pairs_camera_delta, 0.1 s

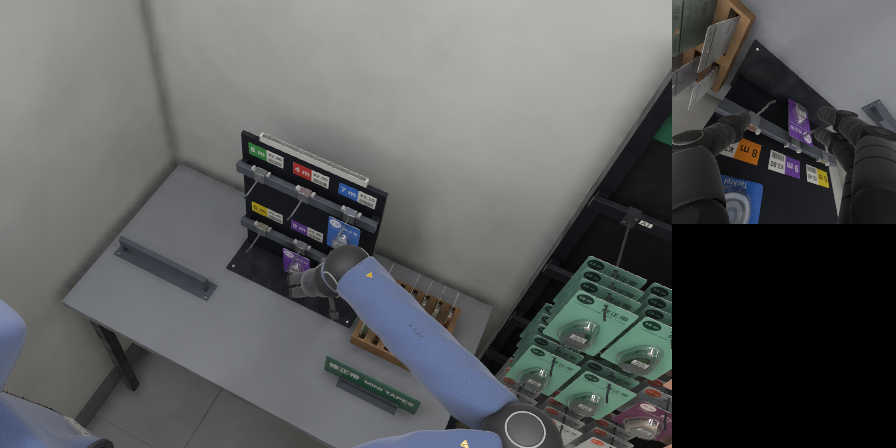R -34 141 1523, -11 13 99, -98 13 -12, 86, tips 0 -55 177, 15 54 178, -15 54 178. Base. Camera 1533, 8 -56 -82

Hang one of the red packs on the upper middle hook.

position x=+39 y=+9 z=-11 rotation rx=+1.7 ry=-5.8 rz=-7.4 thumb thumb_x=+0 thumb_y=+0 thumb_z=+0 index index_x=+0 index_y=+0 index_z=+0 middle middle_x=+0 middle_y=+0 middle_z=+0 | base forward=+0 left=+0 turn_left=+0.0
